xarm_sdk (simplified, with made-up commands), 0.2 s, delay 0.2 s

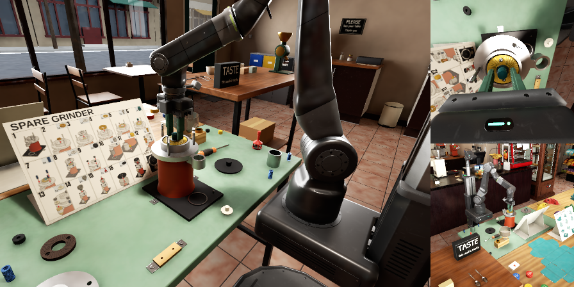R 474 152 216, 0 0 -100, -100 -1 0, 36. Base. Camera -53 606 515, 56 -71 -43, -77 -64 5
arm.set_servo_cartesian([474.2, 152.3, 215.5, -179.9, 0.2, -89.3])
arm.set_gripper_position(277)
base.move(0.0, 0.0, 0.0)

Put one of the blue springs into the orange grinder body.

arm.set_servo_cartesian([474.1, 152.6, 233.7, -179.9, 0.1, -89.3])
base.move(-0.2, 0.0, 0.0)
